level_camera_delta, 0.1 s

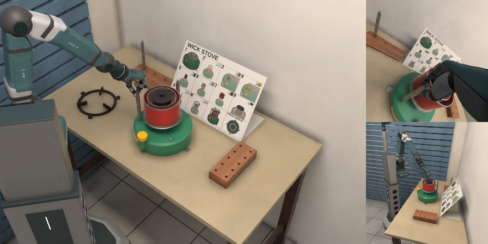R -185 1192 1388, 3 100 1, 86 -4 51, 0, tips 8 36 124, 21 57 125, 7 44 70. Base. Camera 1427, 0 70 71, 100 0 0

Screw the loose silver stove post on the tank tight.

R500500500t510512495i497490495m500500499 B500500500
